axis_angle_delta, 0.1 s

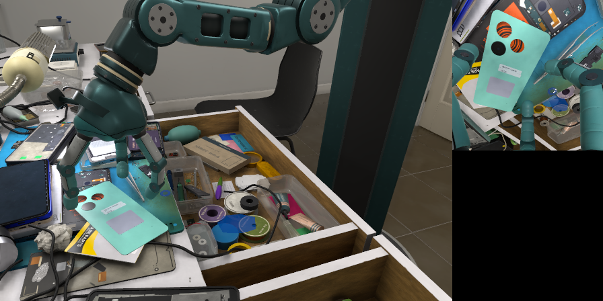R 569 -320 133, 0 -4 -100, -92 40 -2, 89, tips 0 -74 153, 29 17 153, -44 25 152. Camera 886 5 425, -79 -37 -48, -43 90 1

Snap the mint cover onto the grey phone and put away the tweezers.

position: 0.0 0.0 0.0; rotation: -0.54 -0.84 0.03 0.4; gripper: 8.9; thumb: 0.0 0.0 0.0; index: 0.0 0.0 0.0; middle: 0.0 0.0 0.0
